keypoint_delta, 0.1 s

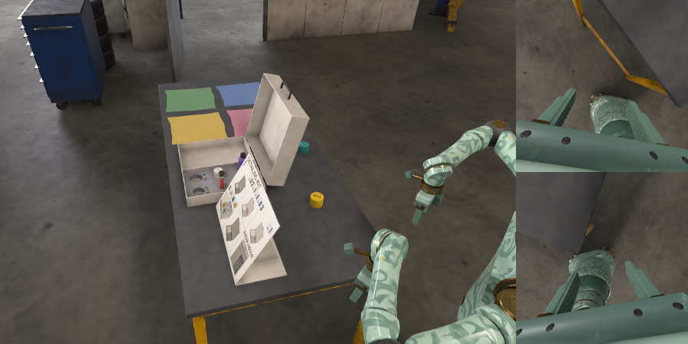R 596 959 996, 0 100 0, 65 0 76, 71. L 315 946 677, -14 98 12, 63 0 78, 79. Base. Camera 1160, 1 61 79, 100 -1 0

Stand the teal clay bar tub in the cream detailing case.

R500500500 L500500500501500501501500501 B499448550
